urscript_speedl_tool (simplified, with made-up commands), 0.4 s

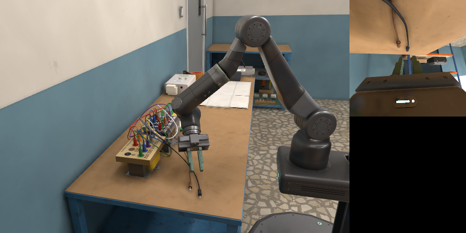R 61 562 890, 8 64 -76, 99 0 10, 23. Base. Camera 628, -1 38 93, 100 3 0

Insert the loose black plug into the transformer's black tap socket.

speedl(in_tool([-0.009, 0.000, 0.030, 0.03, 0.00, 0.03]), a=5)
rq_move(195)
set_base([0.000, 0.000, 0.000])
